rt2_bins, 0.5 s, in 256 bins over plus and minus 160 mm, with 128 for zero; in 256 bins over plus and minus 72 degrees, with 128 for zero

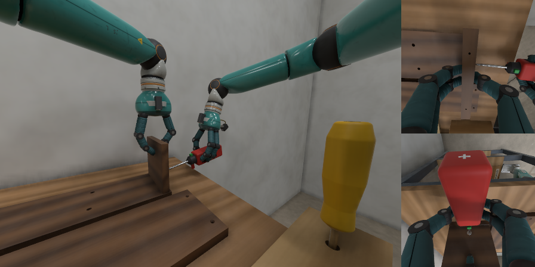R 533 -300 68, 0 31 -95, -100 -1 0, 35, tips 0 -26 145, 12 26 147, -12 26 146. L 534 -154 113, 0 -1 -100, 0 -100 1, 9, tips 0 12 144, 12 -14 146, -12 -14 146. Base. Camera 172 -51 202, 82 -56 -14, -57 -83 0

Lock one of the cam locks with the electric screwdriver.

0 129 129 127 128 128 128 214 128 128 128 128 128 128 128 128 128 128 128 128 128 128 128 255 128 128 128 128 128 128 128 128 128 128 128 128
